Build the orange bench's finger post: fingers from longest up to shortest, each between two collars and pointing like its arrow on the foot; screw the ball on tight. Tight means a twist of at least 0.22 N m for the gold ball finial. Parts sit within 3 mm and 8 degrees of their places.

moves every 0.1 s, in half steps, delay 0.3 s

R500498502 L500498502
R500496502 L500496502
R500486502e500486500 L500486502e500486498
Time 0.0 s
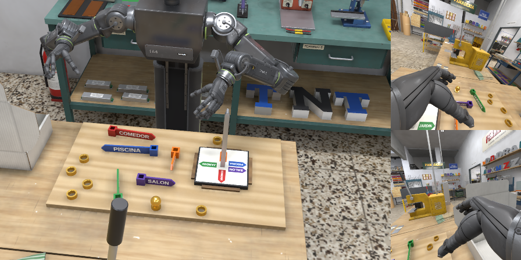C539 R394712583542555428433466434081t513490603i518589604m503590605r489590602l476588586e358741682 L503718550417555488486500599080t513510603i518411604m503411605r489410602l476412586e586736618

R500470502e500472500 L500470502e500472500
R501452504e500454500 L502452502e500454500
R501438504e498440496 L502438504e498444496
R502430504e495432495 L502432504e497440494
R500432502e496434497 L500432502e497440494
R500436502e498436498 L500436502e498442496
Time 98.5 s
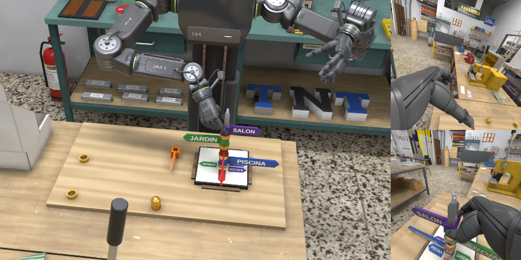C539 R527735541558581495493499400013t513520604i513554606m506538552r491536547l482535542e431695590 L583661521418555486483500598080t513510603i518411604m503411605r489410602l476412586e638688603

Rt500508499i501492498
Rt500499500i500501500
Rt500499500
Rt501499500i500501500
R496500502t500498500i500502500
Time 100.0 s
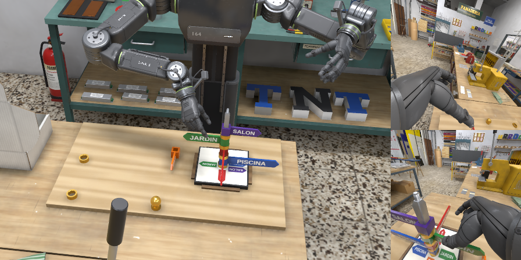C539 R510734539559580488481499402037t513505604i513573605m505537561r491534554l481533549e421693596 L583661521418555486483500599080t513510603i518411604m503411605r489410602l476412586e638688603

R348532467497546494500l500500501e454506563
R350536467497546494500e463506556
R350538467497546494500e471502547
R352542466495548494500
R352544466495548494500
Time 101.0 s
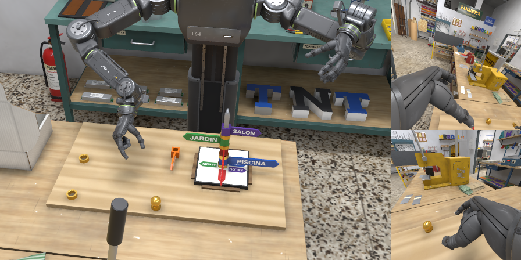C539 R452748524546574452428500430037t513505604i513573605m505537562r491534555l482533550e404696619 L582661521418555486483500598080t513510603i518411604m503411605r489410602l476412586e638688603

R364566465494548497500e522532484
R368568467494546497500
R376568468494544499500
R391564473494540499500
R413554478496534498500
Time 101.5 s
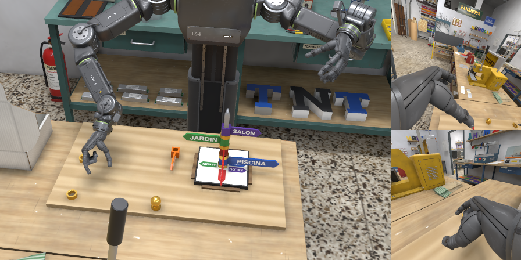C539 R424759516531571437410500456037t513505604i513573605m505537562r491534555l482533550e405701620 L582661521418555486483500598080t513510603i518411604m503411605r489410602l476412586e638688603

R438540486496526500500
R463524494
hold
hold
hold
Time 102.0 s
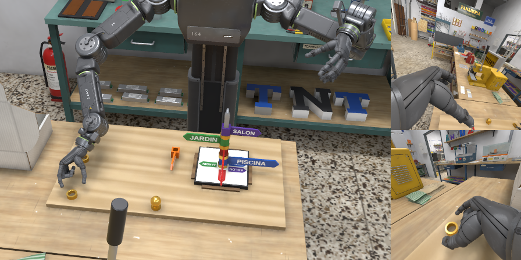C539 R405770511516569429403500477037t513505604i513573605m505537562r491534555l482533550e411708615 L582661521418555486483500598080t513510603i518411604m503411605r489410602l476412586e638688603

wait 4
R502498500
hold
R502498500
hold
R502498502
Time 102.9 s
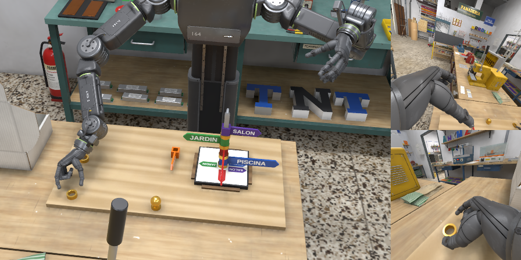C539 R404771511515568429402499479037t513505604i513573605m505537562r491534555l482533550e413709614 L582661521418555486483500598080t513510603i518411604m503411605r489410602l476412586e638688603

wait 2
R500506500t499506500i500495500
R502516496
R503528492t500506500i500495500
R503536490t500505500i500495500
R503534492i500495500
R501526494t500504500i500495500
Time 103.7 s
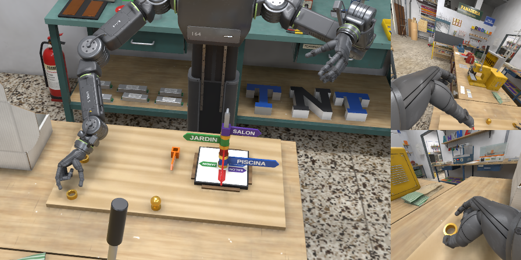C539 R404772510515568429402499479032t512509604i513570605m505537562r491534555l482533550e413710613 L582661521418555486483500598080t513510603i518411604m503411605r489410602l476412586e638688603

R502516498t500503500i500495500
Rt500504500i500495500
R500502502i500495500
Rt500504500i500495500
Rt500500501i500499500
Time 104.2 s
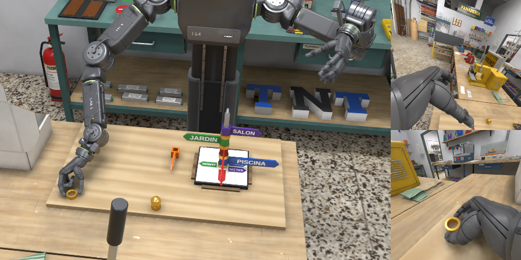C539 R405778508515568429402499479022t513515604i513563605m505537562r491534555l482533550e418713611 L582661521418555486483500598080t513510603i518411604m503411605r489410602l476412586e638688603

R500496502t500505499i500493498
R502488504500498500500t501512497i502487496m500500497r500500497l500500498
R509474505500496500500t501518496i502482495l501500498
R521452508500490500500t501518496i502484496
R533430513500482500500t501518496i502483496m500500497r500500498l501501498
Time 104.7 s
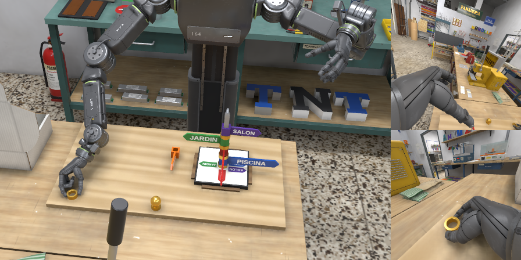C539 R405778508515568429402499479018t513517604i513559605m505537562r491534555l482533550e419714610 L582661521418555486483500598080t513510603i518411604m503411605r489410602l476412586e638688603

R554408517500472500500i503483495r500500498
R568396521500464498500m500500497r500500498l500500498
R585390526500458498500
R593390529500456500500m500500498r500500498l500500498
R599392530500454500500
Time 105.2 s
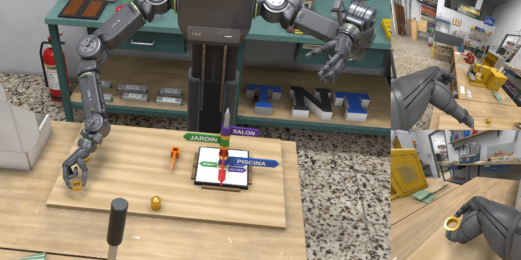C539 R411767509521569431405499470017t512518604i513558605m505537557r492534551l482534547e412709614 L582661521418555486483500599080t513510603i518411604m503411605r489410602l476412586e638688603

R603396530500454500500t503518496m500500498r500501498l500501498e468446521
R607400530500454498500e474448517
R612402531500454498500e481452508
R616408533500452498500t502518495m500501498r500501499l500501499e486454501
R618412533500452500500
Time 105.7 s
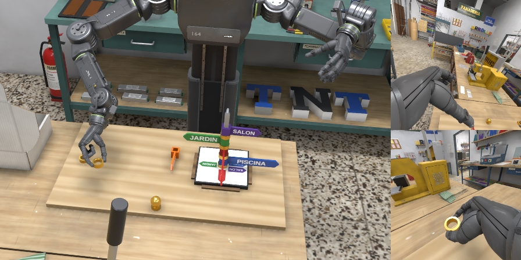C539 R429747515540569440417499444017t512518604i514558605m505537554r492534549l482534544e403699621 L582661521418555486483500599080t513510603i518411604m503411605r489410602l476412586e638688603

R622416534500452500500
R624420534500454500500
R626424534500454498500
R628430535500454498500
R632434535500454498500e516474460
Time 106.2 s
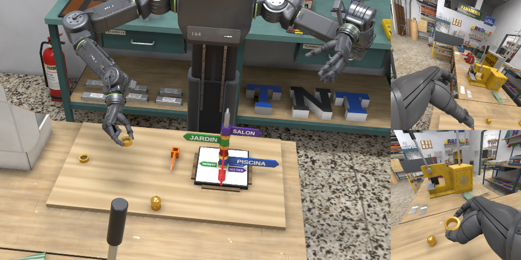C539 R452730521556569454437500422017t513518604i514558605m505538552r492535548l482535543e400690622 L582661521418555486483500598080t513510603i518411604m503411605r489410602l476412586e638688603

R634440537500454500500e523476451
R636444537498454500500e527476447
R636452537500454500500
R638458536500454500500
R638464536500454500500
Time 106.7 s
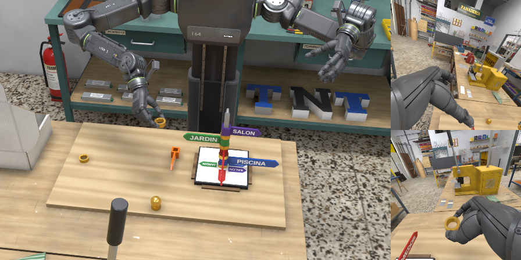C539 R478717528568569473463500407017t513518604i514558605m505538552r492535548l482535543e403686616 L582661521418555486483500598080t513510603i518411604m503411605r489410602l476412586e638688603

R640472538500454498500e555484430
R640480538500454498500
R634490537500458498500
R622496532500462500500
R597502527500470500500
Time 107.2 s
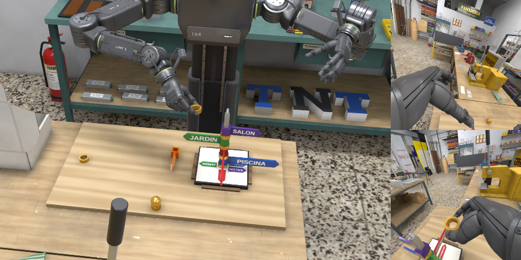C539 R505710535572569495493500400017t513518604i514558605m505538552r492535548l482535543e410683604 L583661521418555486483500598080t513510603i518411604m503411605r489410602l476412586e638688603

R570504521500478500500
R542502514500486498500t503518495r500501499
hold
hold
hold
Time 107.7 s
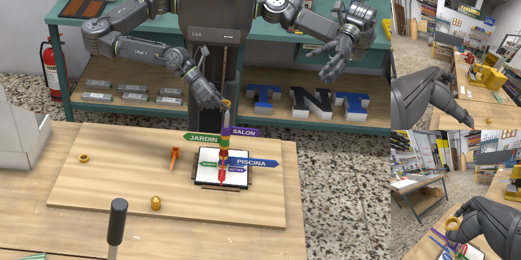C539 R526710540572569511515500401017t513518604i514558605m505538552r492535548l482535543e422682593 L583662521418555486483500598080t513510603i518411604m503411605r489410602l476412586e638688603

hold
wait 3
R494498505
hold
hold
hold
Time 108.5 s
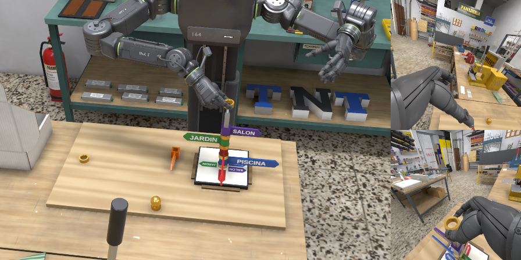C539 R527710541572568513517500401017t514518604i514558605m505538552r492536547l482535543e423682592 L583661521418555486483500598080t513510603i518411604m503411605r489410602l476412586e638688603

hold
R498504504498500502500
R498510504496500502500
R498520504494500503500
R498530502494500503500
R498540502
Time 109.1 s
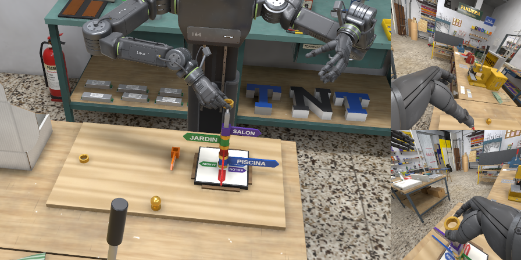C539 R527710541572569512517500401017t514518604i514558605m505538552r492536547l482535543e423682592 L583661521418555486483500598080t513510603i518411604m503411605r489410602l476412586e638688603

R498548502e504524502
R498558502e506526501
R498564502e506532503
R498566504
R498560504
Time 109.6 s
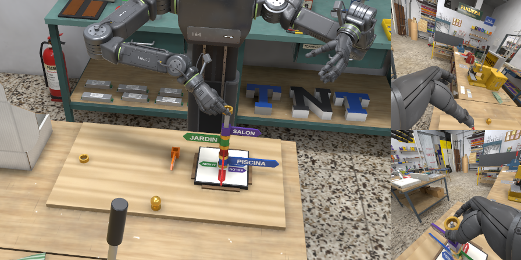C539 R527717541571570510517497402017t514518604i514558605m505538552r492536547l482535543e423686592 L583661521418555486483500598080t513510603i518411604m503411605r489410602l476412586e638688603

R498546504
R498530502t500518496
hold
R498506502
hold
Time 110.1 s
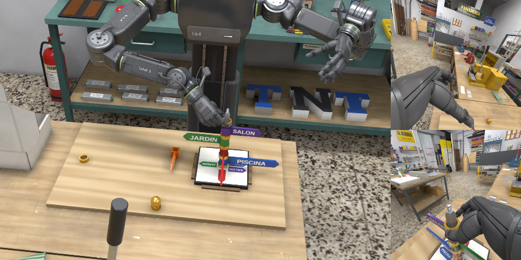C539 R527729541571570510517497402017t514518604i514558605m505538552r492536547l482535543e424693593 L583661521418555486483500598080t513510603i518411604m503411605r489410602l476412586e638688603

hold
hold
Rt502515496i501487496
R498500502t500506499i500495499
Rt500499500i500501500
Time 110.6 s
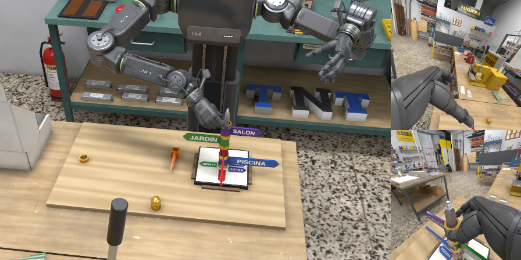C539 R527730541571570510517497402017t513518604i514558605m505538552r492536547l482535543e425694593 L583661521418555486483500598080t513510603i518411604m503411605r489410602l476412586e638688603

R496500502
R490496503t500498500i501501500
R480492504t500498500i501502500
R465490512498502500500t500495500i500505500m500500501r500500501l500500501
R452492525500504502500t500492500i500509500m500499505r500498503l501498502
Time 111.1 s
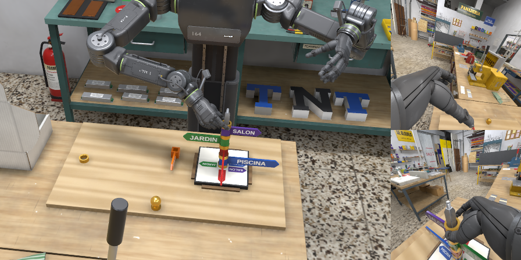C539 R527730541571570510517497402020t513516605i513560606m505538552r492536547l482535543e425694593 L583661521418555486483500598080t513510603i518411604m503411605r489410602l476412586e638688603

R442504548500508502500t500494500i499508500m500498506r500497503l500499502
R439518570500512504500i499505500m500499506r500498505l500499504
R434538587500514504500m500500505r500500504
R431554593500516504500r500500503
R424568588500518504500m500500503r500500503l501499502e445536592
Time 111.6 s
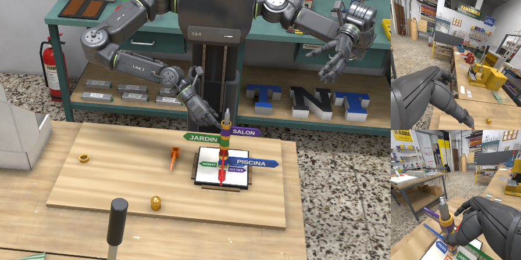C539 R520730545570571508514497401031t513509605i513569606m505536557r492534550l482534545e419693598 L583661521418555486483500599080t513510603i518411604m503411605r489410602l476412586e638688603

R419580574502518504500r500500502l501499502
R415590555502518504500m500500501
R411596537503518506500l500500501
R409600517503518506500
R410602501503518506500
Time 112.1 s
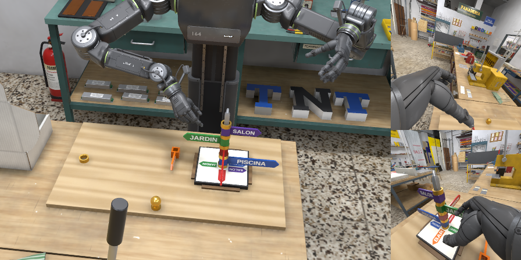C539 R506741560569572500503498400032t513508605i513570606m505536562r492534555l482533549e408701614 L583661521418555486483500599080t513510603i518411604m503411605r489410602l476412586e638688603

R414596486503518506500
R424588479502516504500
R438568478500512504500
R454550482500510504500
R473528489
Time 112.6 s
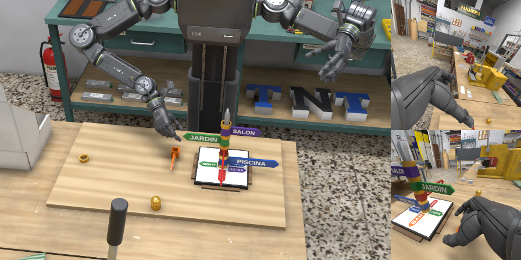C539 R489761561566575494491500400032t513508605i513570606m505536562r492534555l482533550e403705628 L583661521418555486483500598080t513510603i518411604m503411605r489410602l476412586e638688603

hold
R496504498
hold
hold
hold
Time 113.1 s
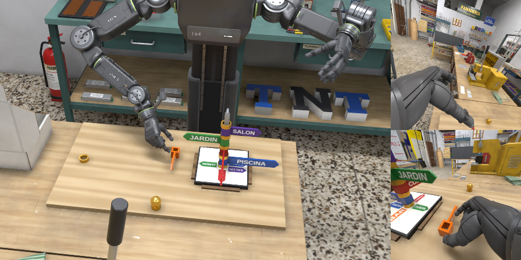C539 R481769558565576491486500401032t513508605i513570606m505536562r492534555l482533550e403708631 L582661521418555486483500598080t513510603i518411604m503411605r489410602l476412586e638688603

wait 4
R504508502t500505500i500496500
R508516501
R510530501t500505500i500496500e513518491
R512536501t500504500i500495500
R510534499t500504500i500495500
R506528499t500504500i500494500
Rt500504500i500494500
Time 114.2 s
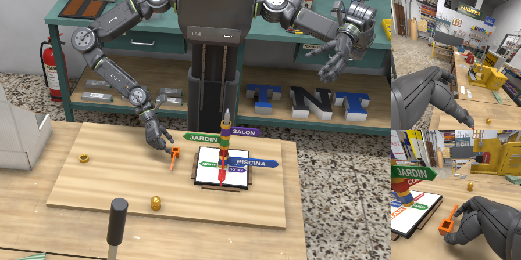C539 R482771558565576491486500401026t513513605i513566606m505536562r492534555l482533550e404710630 L583661521418555486483500598080t513510603i518411604m503411605r489410602l476412586e638688603

Rt500504500i500494500
Rt500504500i500494500
Rt500505500i500494500
Rt500505499i501493498
R500498502t501517495i503483494m500500498r500500498l500500499
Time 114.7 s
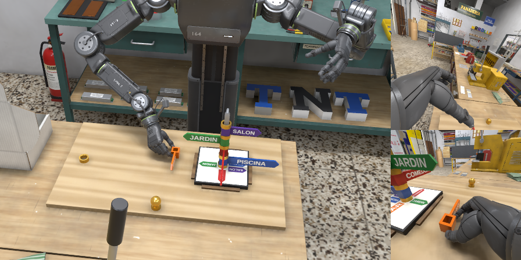C539 R484776557564576490486500401016t513518605i513558606m505536562r492534555l482533550e406713630 L583661521418555486483500598080t513510603i518411604m503411605r489410602l476412586e638688603

R498492502500498500500t502527490i504474488m500500497l501500498
R496482500500496500500t502530488i504473487r500500497
R486472499500488500500t503530489i503472487m500500497l501500498
R478464496500478500500m500500497r500500498l500500498
R463464492500466500500t505529489r500500498l500500498
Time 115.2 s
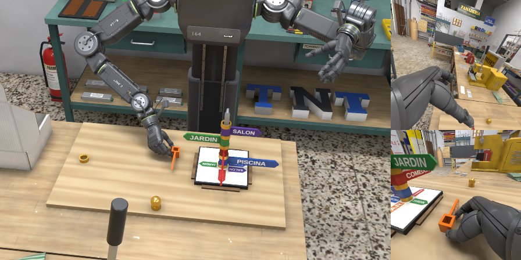C539 R484776557564576491486500401013t513520604i514555605m505536561r492534554l482533549e406713630 L583661521418555486483500598080t513510603i518411604m503411605r489410602l476412586e638688603

R453468489500458498500m500500497r500500498l500500498
R440476484500452498500
R432482481498450498500t505529488m500500497r500500498l500501498
R424488479498450500500e527390407
R422494480498450502500e534422420
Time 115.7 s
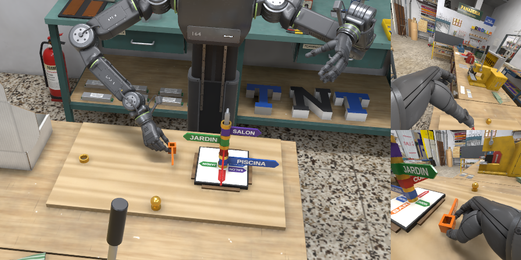C539 R480771557565576501502500400012t512521604i514555605m505536557r492534551l482533546e403702625 L583661521418555486483500598080t513510603i518411604m503411605r489410602l476412586e638688603

R424502481500448504500t505529489i504472487m500501499r499501499l500501499e536462436
R428510485502446504500e535494450
R434518486502446502500e540522454
R439524488502448502500e540542462
R451526491500456502500r500501499l500501499e537550470
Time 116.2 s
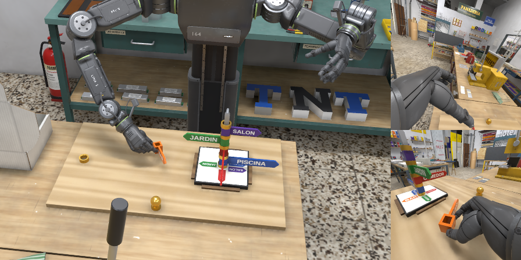C539 R467769553562575521534498406012t513521604i514555605m505537554r492534549l482534544e406683609 L583661521418555486483500598080t513510603i518411604m503411605r489410602l476412586e638688603

R461526494500466502500e534552477
R476524498500478502500e526546483
R486518499e519536488
R492512503500494500500
hold
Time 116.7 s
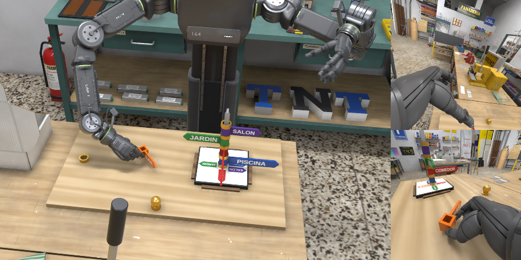C539 R455773551552576540562499422013t515520604i513555605m505537553r491535547l482535543e413689603 L582661521418555486483500598080t513510603i518411604m503411605r489410602l476412586e638688603

Rt501529488r500501500
R500500502
hold
hold
Rt501523493i504478492
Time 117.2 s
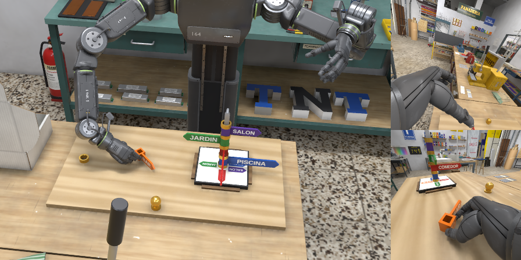C539 R453776551549576543567499425013t515520604i513555605m505537553r491536547l482536543e415694602 L582661521418555486483500598080t513510603i518411604m503411605r489410602l476412586e638688603

R500500502t500508498i501492498
Rt500499500i500501500
Rt500499500
Rt501499500i500501500
Rt501498500i500502500
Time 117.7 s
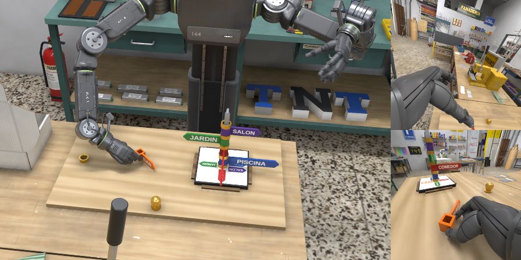C539 R453776551549576543567499425013t514520604i513555606m505537553r492536547l482536542e415694602 L582661521418555486483500598080t513510603i518411604m503411605r489410602l476412586e638688603

R500490504t500495500i500506500m500500501r500499501l500499501e495502507
R498482504500502500500t499491500i500511500m500499505r500500503l501498502e487496513
R498472504498508502500t499491500i500511500m500499506r500498505l500499503
R498466504498514502500t499495500m500499506r500499503l501498504
R498468504496526504500m500500504r500498503l500499505
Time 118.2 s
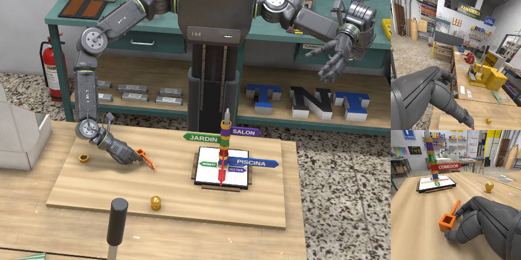C539 R453776551549576543567499425019t514517604i513559606m505537553r492536547l482535543e415694602 L582661521418555486483500598080t513510603i518411604m503411605r489410602l476412586e638688603

R499474506496534504500m500500503r500499503
R501482508496542504500
R501486508497548506500
R501492510497550506500r500500501l501500501
R501494510497550508500r500500501
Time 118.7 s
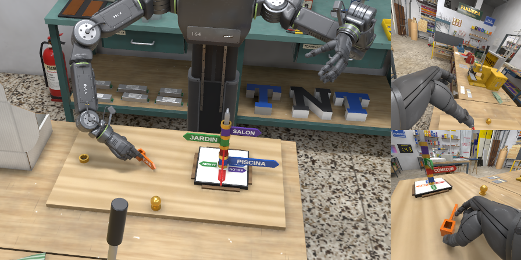C539 R453771551552577537558500418032t513509604i512570606m505536561r492534553l482533549e409689607 L582661521418555486483500598080t513510603i518411604m503411605r489410602l476412586e638688603

R501496510497550508500
R501494510497550508500
R501494510497552508500
R501494510499552508500
R501496510499552510500
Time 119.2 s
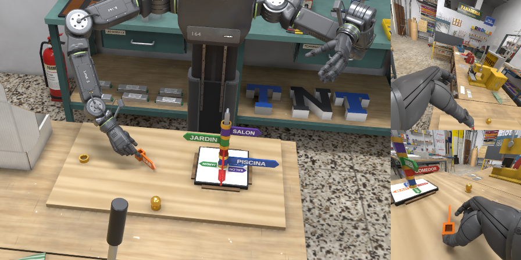C539 R454769552557580517529500404032t513509604i512570606m505536562r492533555l482533550e402685617 L582661521418555486483500599080t513510603i518411604m503411605r489410602l476412586e638688603

R501496510501550510500
R501498510501550510500
R503498510501550508500
R503498510501550508500
R503496510503550508500
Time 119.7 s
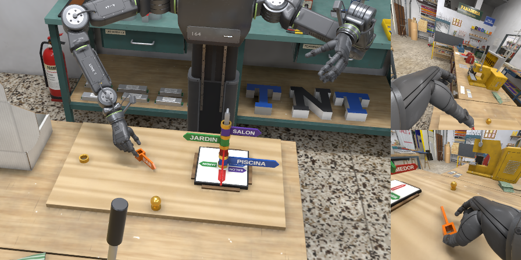C539 R454769552554584497495500400032t513509604i512570606m505536562r492533555l482533550e398685624 L582661521418555486483500598080t513510603i518411604m503411605r489410602l476412586e638688603

R503498510503552510500
R503498510503552510500
R503498510505552508500
R505498510505550508500
R505498508505546508500
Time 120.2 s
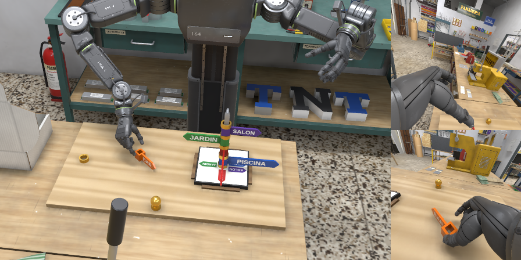C539 R454768553545587481462500408032t513509604i512570606m505536562r492533555l482533550e398688626 L582661521418555486483500598080t513510603i518411604m503411605r489410602l476412586e638688603

R503500508505542508500
R503500506505534506500
R503500506502526504500
R500500504
hold
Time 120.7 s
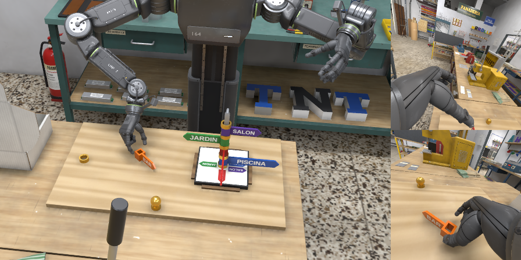C539 R454768554533590471434500425032t513509604i512570606m505536562r492533555l482533550e401692621 L582661521418555486483500598080t513510603i518411604m503411605r489410602l476412586e638688603

R498500502500504500500
hold
hold
hold
R502508502t500505500i500496500
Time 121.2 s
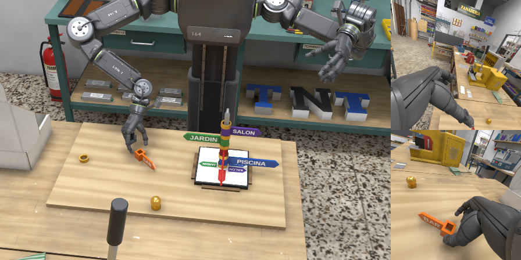C539 R454769555528591469426500433032t513509604i512570606m505536562r492533555l482533550e403693618 L583661521418555486483500598080t513510603i518411604m503411605r489410602l476412586e638688603

R502516500
R504530500500502500500t500505500i500496500e514510481
R504536498t500504500i500495500e516516480
R504534498500502500500t500504500i500495500
R502528500500502500500t500504500i500494500
Rt500504500i500494500
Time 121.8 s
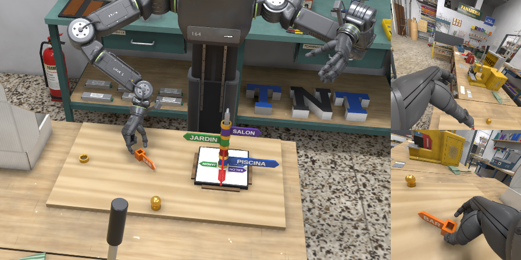C539 R455771554528591469425500433026t513513604i512566606m505536562r492533555l482533550e404695618 L583661521418555486483500598080t513510603i518411604m503411605r489410602l476412586e638688603

Rt500504500i500494500
Rt499504500i500494500
Rt499504500i500493500
Rt500506499i501493498
R500498502t502517495i503483494m500500498r500501498l500500498
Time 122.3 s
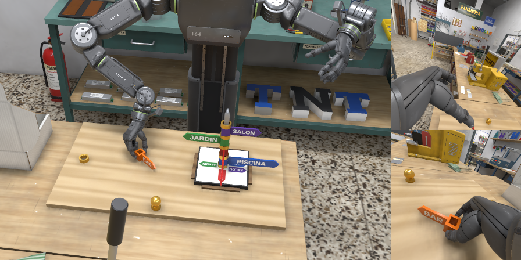C539 R455776554527591468424500434016t513519605i513558606m505536562r492533555l482533550e406697615 L583661521418555486483500598080t513510603i518411604m503411605r489410602l476412586e638688603

R500490502500498500500t503528490i505474488m500500497r500500497
R502478502500496500500t503529488i505473487
R506460499500488500500t503530488i505472487m500500497r500500498l501500498
R510444499500480500500r500500498
R518430496500468500500m500500497r500500498l501500498
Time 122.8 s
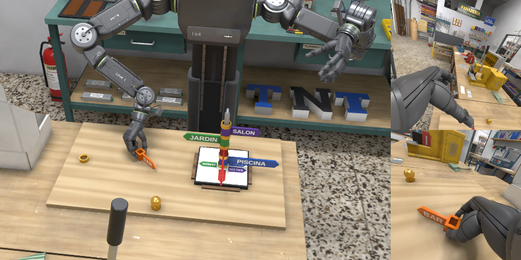C539 R455776554527591468425500434013t513520604i513555605m505536560r492534553l482533549e406697616 L583661521418555486483500598080t513510603i518411604m503411605r489410602l476412586e638688602

R522422496498458500500r500500498l500500498e476448520
R527418493498450498500e478444520
R529416493498448498500m500500498r500500498l500500498
R534418495500446498500
R535418492500446498500
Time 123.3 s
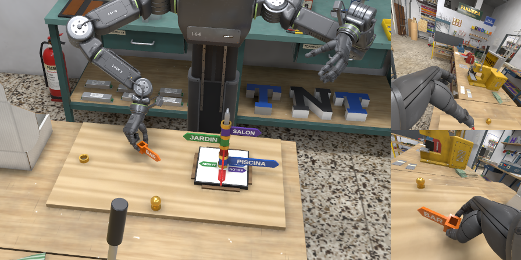C539 R458766553532591473435500424012t513521604i513555605m505536556r492533550l483533546e402691618 L583661521418555486483500598080t513510603i518411604m503411605r489410602l476412586e638688603

R537420492500444498500m500501498r500501499l500501499
R539420492500444498500
R541422492498444498500e499444492
R543422492498446498500
R545424491500446498500r499501499l500501499
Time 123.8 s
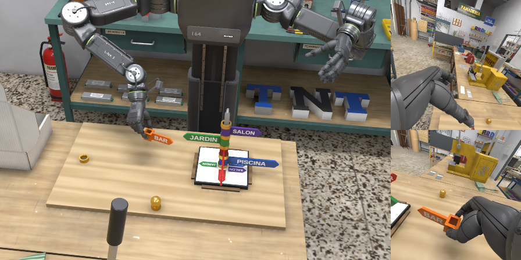C539 R465750552540591486466500406012t513521604i513555605m506537554r492534548l482533544e399681622 L582661521418555486483500598080t513510603i518411604m503411605r489410602l476412586e638688603

R547426489500446500500
R551428489500444500500e523442466
R553430489498446500500e526454463
R557432488500446498500e524472463
R561432488500446498500
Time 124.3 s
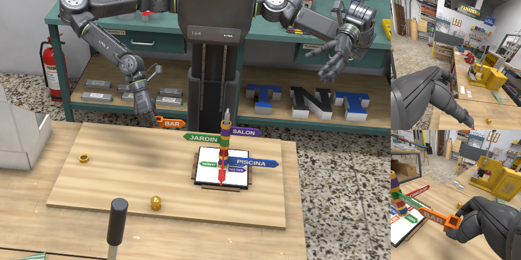C539 R473736551543590501502500400013t513521604i513555605m506537553r491535547l482535543e400669619 L582661521418555486483500598080t513510603i518411604m503411605r489410602l476412586e638688603

R563434488500444498500
R565438489500444498500
R569442489500444496500
R571446491500444496500
R575448490500444496500
